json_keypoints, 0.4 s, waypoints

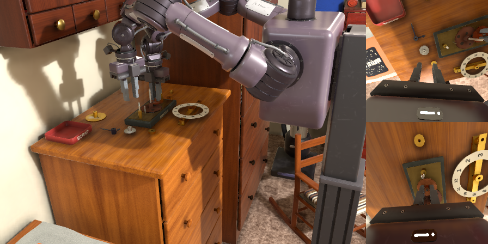R 593 -85 55, 0 0 -100, -100 1 0, 13. L 560 120 142, -1 0 -100, -30 -95 0, 28. Base. Camera -125 1020 574, 43 -79 -43, -89 -46 -4
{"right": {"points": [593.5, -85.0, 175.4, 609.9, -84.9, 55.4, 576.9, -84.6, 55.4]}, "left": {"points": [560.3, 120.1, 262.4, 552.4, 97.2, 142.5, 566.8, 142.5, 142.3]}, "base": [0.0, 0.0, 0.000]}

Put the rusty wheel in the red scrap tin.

{"right": {"points": [594.9, -90.5, 242.3, 605.2, -90.2, 122.3, 585.2, -90.0, 122.3]}, "left": {"points": [558.7, 116.0, 261.7, 553.2, 92.3, 141.8, 567.6, 137.7, 141.7]}, "base": [0.0, 0.1, 0.000]}
